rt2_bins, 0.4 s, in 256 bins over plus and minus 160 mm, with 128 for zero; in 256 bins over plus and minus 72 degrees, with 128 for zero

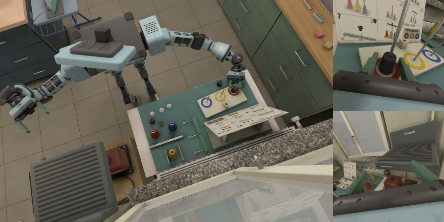R 418 -440 1218, 88 47 -7, 47 -88 -2, 110. L 500 660 813, 86 -44 -26, -45 -89 0, 52. Base. Camera 858 124 2037, -30 3 -95, 35 94 -7

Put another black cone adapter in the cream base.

0 128 128 128 128 128 128 0 119 131 135 128 128 128 135 128 128 128
